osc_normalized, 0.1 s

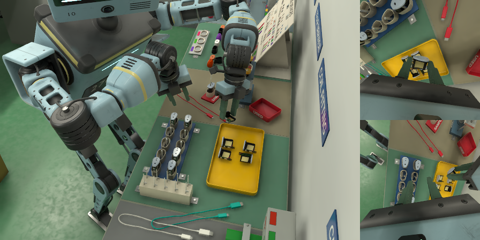R 418 26 979, 7 33 -94, 62 72 30, 36. L 541 132 909, 5 -21 -98, 28 94 -19, 39. Base. Camera 990 -685 1720, -46 57 -67, 78 63 0

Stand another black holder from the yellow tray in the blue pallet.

[0.078, -0.052, 0.067, 0.077, -0.066, 0.105, 0.35, -0.003, -0.039, 0.037, -0.070, 0.071, 0.160, 0.39, 0.000, 0.000, 0.000]
